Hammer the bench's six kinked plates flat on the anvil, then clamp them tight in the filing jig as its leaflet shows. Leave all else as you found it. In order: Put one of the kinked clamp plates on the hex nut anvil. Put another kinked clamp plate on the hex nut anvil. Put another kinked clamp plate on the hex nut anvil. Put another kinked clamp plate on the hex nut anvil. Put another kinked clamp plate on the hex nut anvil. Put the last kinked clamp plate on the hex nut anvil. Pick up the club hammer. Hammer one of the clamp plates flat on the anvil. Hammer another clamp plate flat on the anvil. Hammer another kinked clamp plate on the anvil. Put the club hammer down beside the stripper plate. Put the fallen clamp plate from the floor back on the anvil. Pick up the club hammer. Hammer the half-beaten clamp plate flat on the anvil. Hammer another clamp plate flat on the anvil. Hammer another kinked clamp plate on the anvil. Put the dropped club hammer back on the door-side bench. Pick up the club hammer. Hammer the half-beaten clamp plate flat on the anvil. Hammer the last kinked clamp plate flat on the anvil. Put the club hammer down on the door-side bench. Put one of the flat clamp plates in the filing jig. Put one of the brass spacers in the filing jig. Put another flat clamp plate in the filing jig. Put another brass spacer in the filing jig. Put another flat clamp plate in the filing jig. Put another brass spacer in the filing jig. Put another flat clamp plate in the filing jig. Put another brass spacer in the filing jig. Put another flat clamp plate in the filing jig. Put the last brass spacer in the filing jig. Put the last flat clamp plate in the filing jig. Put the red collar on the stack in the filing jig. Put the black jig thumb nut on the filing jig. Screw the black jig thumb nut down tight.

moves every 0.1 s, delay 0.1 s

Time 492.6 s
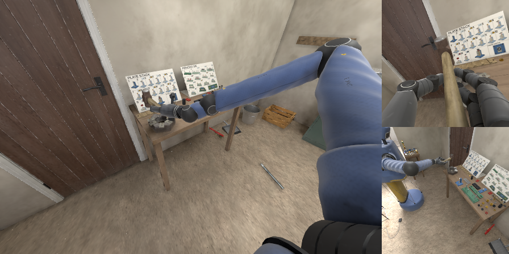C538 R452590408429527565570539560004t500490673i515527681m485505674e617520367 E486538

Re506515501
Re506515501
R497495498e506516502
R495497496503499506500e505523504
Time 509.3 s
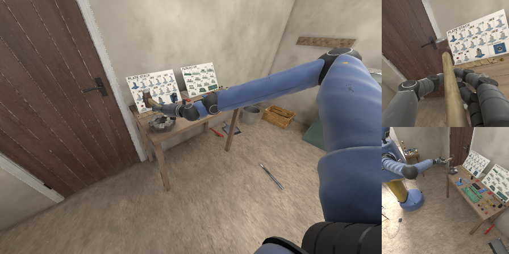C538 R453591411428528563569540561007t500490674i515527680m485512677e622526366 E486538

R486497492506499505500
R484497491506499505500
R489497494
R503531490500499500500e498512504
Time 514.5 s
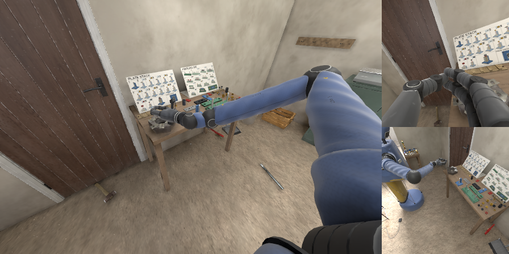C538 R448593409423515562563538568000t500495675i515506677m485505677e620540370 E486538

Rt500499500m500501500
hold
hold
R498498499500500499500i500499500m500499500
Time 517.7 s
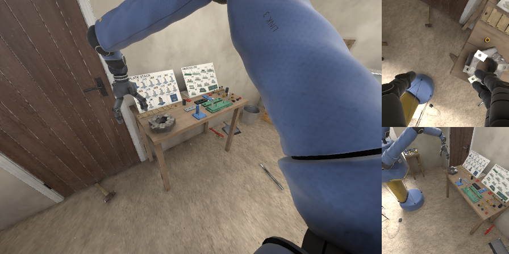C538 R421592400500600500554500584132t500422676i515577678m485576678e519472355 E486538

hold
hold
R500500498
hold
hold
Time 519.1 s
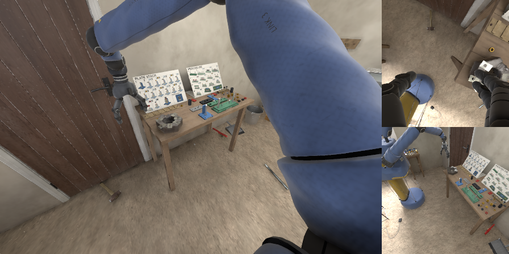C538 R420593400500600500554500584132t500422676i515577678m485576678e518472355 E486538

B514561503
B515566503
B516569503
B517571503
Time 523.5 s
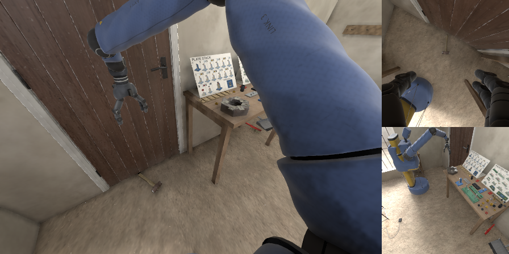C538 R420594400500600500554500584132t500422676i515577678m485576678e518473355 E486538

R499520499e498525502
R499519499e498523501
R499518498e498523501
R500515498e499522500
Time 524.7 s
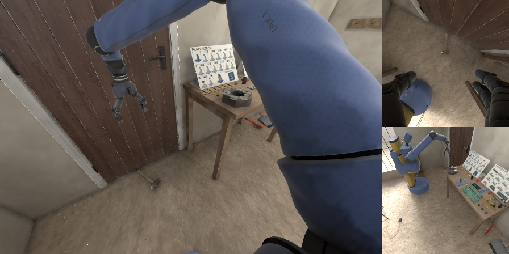C538 R420594400500600500554500584132t500422676i515577678m485576678e518473356 E486538

R502550498501500502500
R503555498502500503500
R503560497502500503500
R503559497502500503500
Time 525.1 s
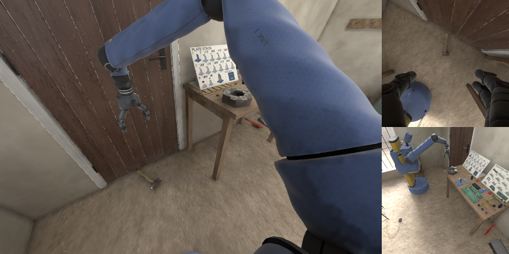C538 R421614399497600502554500584132t500422676i515577678m485576678e520485364 E486538

R503560497502500503500
R503560497503500504500
R503561497503500504500
R503560497503500504500
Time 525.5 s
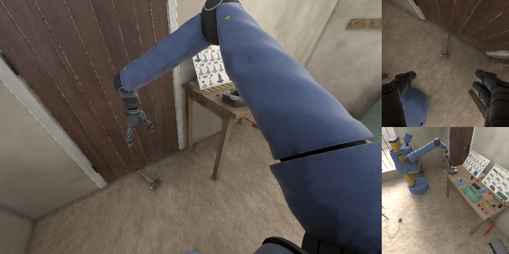C538 R423643399493600505554500584132t500422676i515577678m485576678e521500372 E486538

R503560497503500505500e502541516
R503560497503500505500
R504560498503500505500
R503560498503500505500
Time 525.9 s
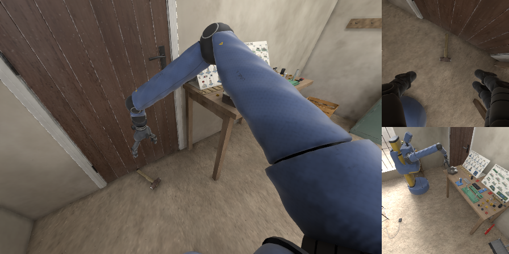C538 R424665398488599508554500584132t500422676i515577678m485576678e522516378 E486538

R504560498504500505500
R503560498504500505500
R503560498503500505500
R503561498503500504500e500548506
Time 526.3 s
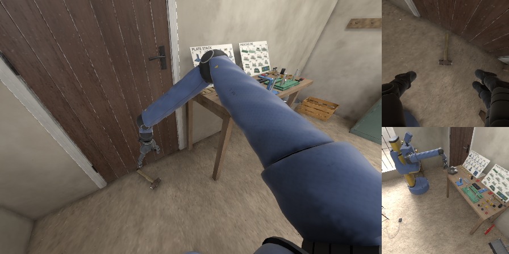C538 R425694397481597512554500584132t500422676i515577678m485576678e522536382 E486538

R503560498503500504500e499549504
R503560498503500505500e500551503
R504560498503500505500e502552501
R504559499504500504500e501553499
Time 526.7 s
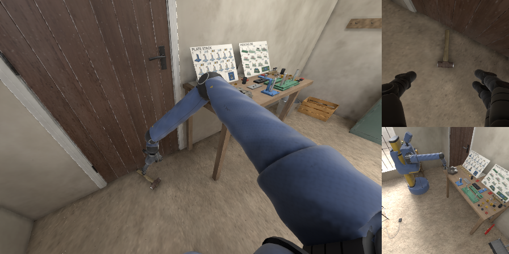C538 R426721396475596515554501584132t500422676i515577678m485576678e521557383 E486538

R504560498503500504500e501556497
R504561497503500504500e502559495
R503556500503500504500e513564493
R503555499502500503500e524573491
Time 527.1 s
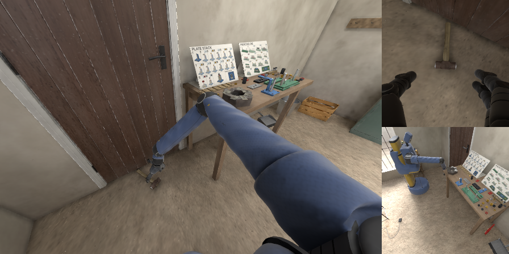C538 R427745395471594518553500585132t500421676i515577678m485576678e522579381 E486538

R504548500502501502500e520563489
R503539499502500502500
R501528500502500502500
R501521499
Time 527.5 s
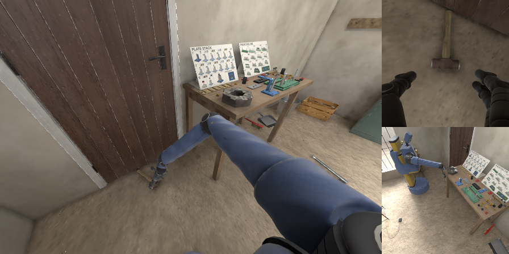C538 R429761395469593519553500585132t500421676i515577678m485576678e527598377 E486538

R501510500
R501503500
hold
hold
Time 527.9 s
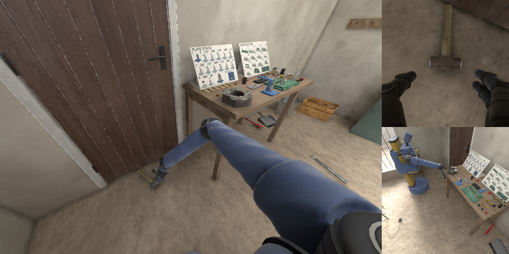C538 R429765395468593520554500584132t500421676i515577678m485576678e527600376 E486538

hold
hold
hold
R500498501
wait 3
R494509504t500503501i500498500m500499500
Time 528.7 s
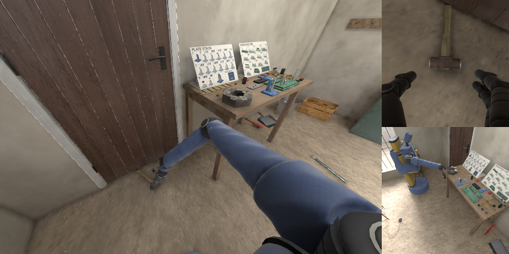C538 R429765396468593520554500584132t500421676i515577678m485576678e527600376 E486538

R487520508t500509502i500494501m500495501
R483526509t500504501i500497501m500498500
R484524510t500508501i500494501m500494501
R486520509t500497499i500502499m500501499
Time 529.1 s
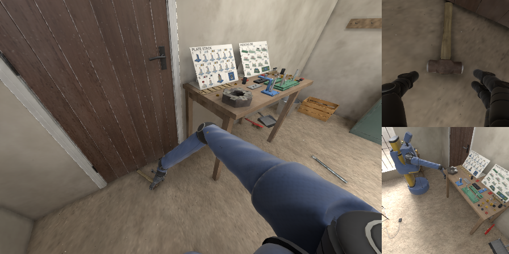C538 R424773399469593520554500584123t500427678i515573679m485573679e519609371 E486538

R490515506t500496499i500502499
R494508502
hold
hold
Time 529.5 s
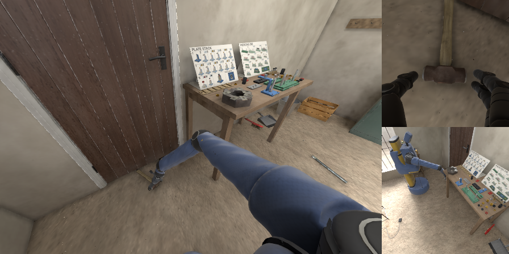C538 R420779401469593520553500585127t500425677i515574678m485574678e515614367 E486538

hold
hold
R497508502
R495517504
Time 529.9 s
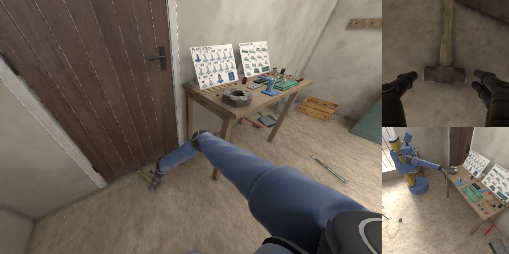C538 R419781402469593520554500584127t500424677i515574678m485574678e514615367 E486538

R494520502
R495515502
R497508501
hold
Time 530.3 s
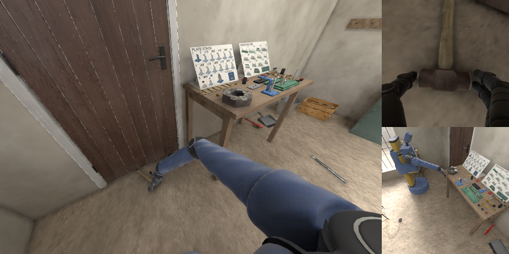C538 R418787402469593520554500584127t500424677i515574678m485574678e510622362 E486538

hold
R500499500
hold
R500500500
R500501500
R500502500
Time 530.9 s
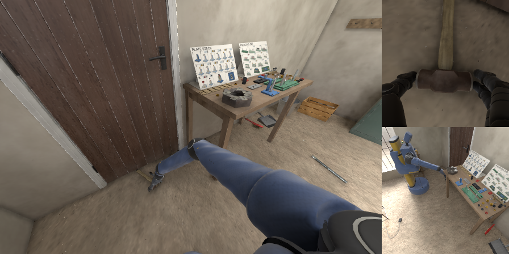C538 R418787403468593520554500584127t500424677i515574678m485574678e510622361 E486538

R500502500
R500499500
hold
hold
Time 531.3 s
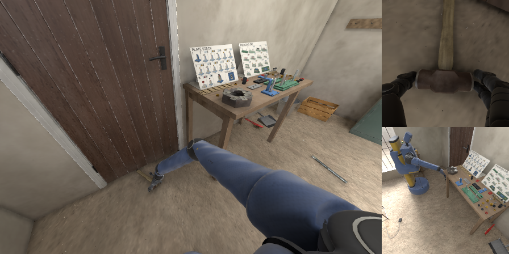C538 R417788403469593520554500584127t500424677i515574678m485575678e510622361 E486538

hold
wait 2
Rt500507500i500494500m500494500
hold
Rt500505500m500494500
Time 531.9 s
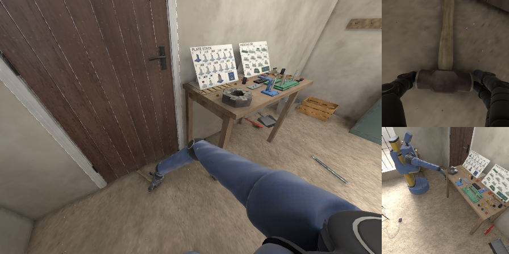C538 R418788403469593520554500584118t500429677i515569678m485571677e510622361 E486538

Rt500497500i500494500m500493500
Ri500494500m500493501
Ri500494500m500493501
R500499499i500494501m500493501
Ri500500501
hold
Rt500507500i500496500m500497500
Rt500517501i500488500m500489501
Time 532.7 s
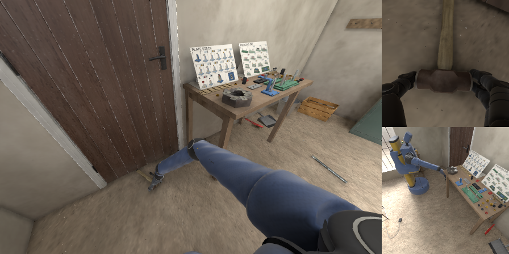C538 R418788403469593520554499584116t500426677i515565679m485565678e510622361 E486538

Rt500527500i500480499m500481500
Rt500531499i500475499m500475499
hold
Rt500531499i500473499m500473499
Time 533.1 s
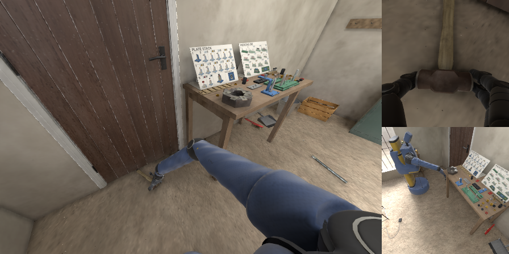C538 R418788403469593520553499585109t500432677i515563678m485564678e510622361 E486538

R500499500500501501500
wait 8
R501499499
hold
hold
Rt500520500i500483500m500483500
Rt500505500i500496500m500496500
Rt500499500i500501500m500501500
Rt500498500i500502500m500502500
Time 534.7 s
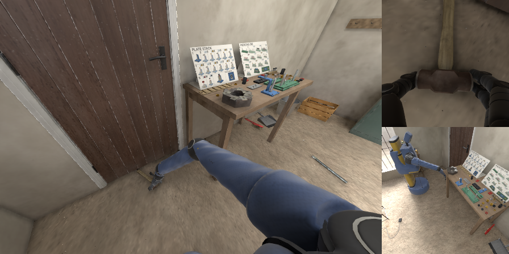C538 R418788403468593521554499584112t500430676i515565678m485565678e510622361 E486538

Rt500497500i500503500m500503500
Rt500497500i500503500m500504500
Rt500497500i500503500
Rt500499500m500504500
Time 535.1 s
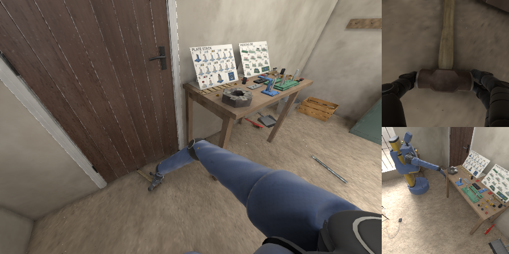C538 R418788403468593521554500584119t500427676i515568678m485568678e510622361 E486538

Ri500501500
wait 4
R501499498
R502499497
hold
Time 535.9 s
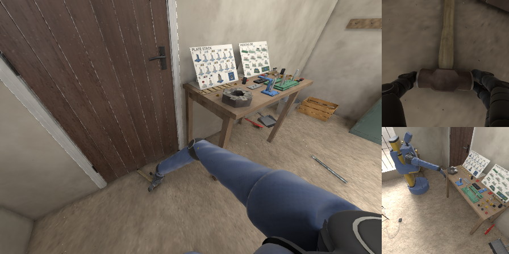C538 R418788402468593521554500584120t500427676i515569678m485571678e511622362 E486538

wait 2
Rt500507500i500495500m500494500
hold
Ri500495500m500494500
Rt500498500i500501500m500493500
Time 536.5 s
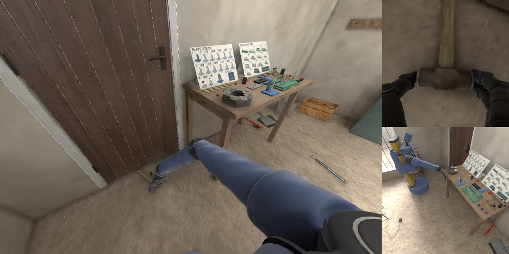C538 R418788402468593521554500584114t500430676i515567678m485566677e511622362 E486538

Rt500505501i500494501m500493501
Rt500518501i500485501m500485501
Rt500530500i500477500m500478501
Rt500530500i500476500m500476501
Rt500531498i500475499m500474500
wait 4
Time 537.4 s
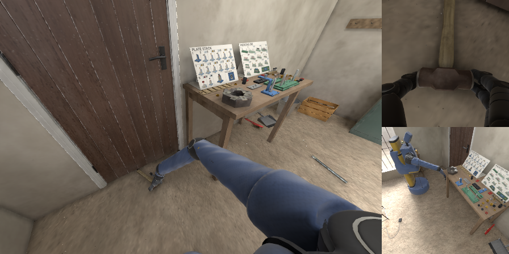C538 R418787402468593521554500584109t500433676i515565678m485565678e511622362 E486538

hold
R500497500499500499500
R500495499
R499496497499500498500
R499496494498500498500
R497493491498502497500
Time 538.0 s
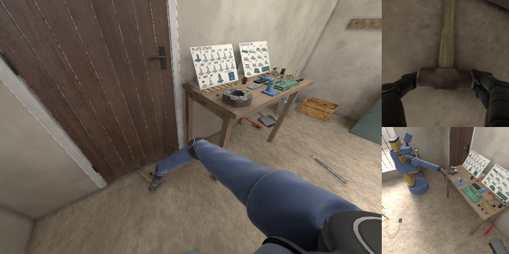C538 R418787401471594519554500584109t500433676i515565678m485565678e509621361 E486538

R497490491498505496500
R496486491497507496500
R497483493497509496500
R498480492497511496500
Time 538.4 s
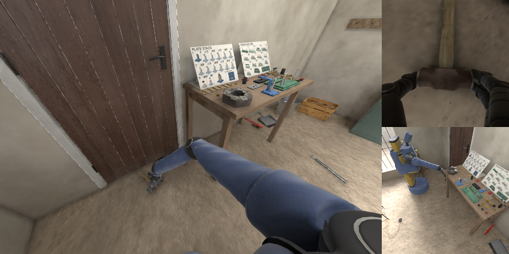C538 R418785397477596517560500580109t500433676i515565678m485565678e507619361 E486538

R497482492497512497500e498503498
R497484492497512497500e500509496
R497487491497512497500e496511495
R496486491497512497500e492506497
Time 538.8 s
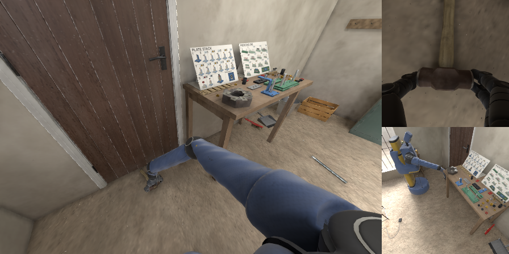C538 R416780393484597516573500568109t500433677i515565678m485565678e507621360 E486538

R496485492497513497500e489503496
R495484492496513497500e487502496
R494483492495513497500e486502495
R495483492495514497500e486502495
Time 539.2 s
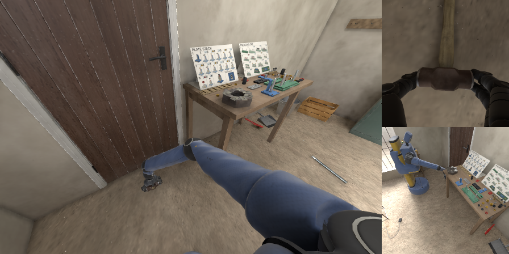C538 R415776390491599513584500554109t500433677i515565678m485565678e503620359 E486538

R495483492495514497500e486501495
R495483492495514497500e486501495
R495483493494514497500e486501494
R495482493494515498500e486501494
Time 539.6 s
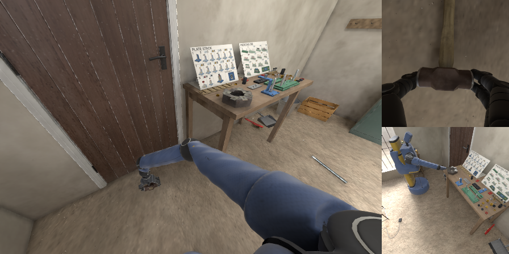C538 R413770387497600507593500536109t500433677i515565678m485565678e499620357 E486538

R495481493493515498500e487501494
R495481494493515498500e488501495
R494481495493514499500e488501496
R494481495493514499500e489500496
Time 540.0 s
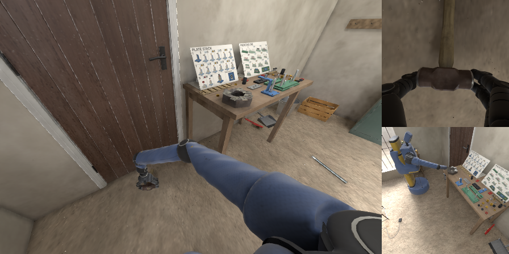C538 R411764384500600497599500515109t500433677i515565678m485565678e496620356 E486538

R495480495492515499500e490499497
R495481494491515500500e492499498
R495480496491515500500e494495499
R495480496492515501500e496497501
